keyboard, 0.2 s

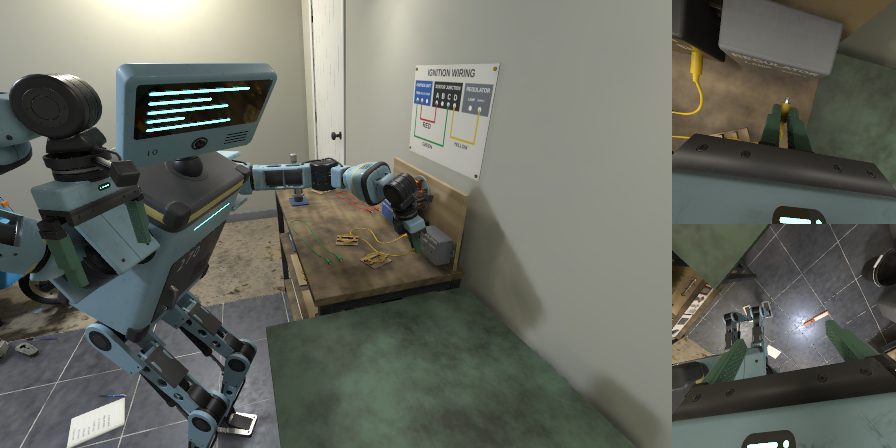R -332 243 416, 0 100 0, -20 0 -98, 110. L 239 499 873, 32 94 9, 27 0 -96, 11. Base. Camera 575, -1 43 90, 100 1 0

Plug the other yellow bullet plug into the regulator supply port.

L> d10 f14 w2 x11
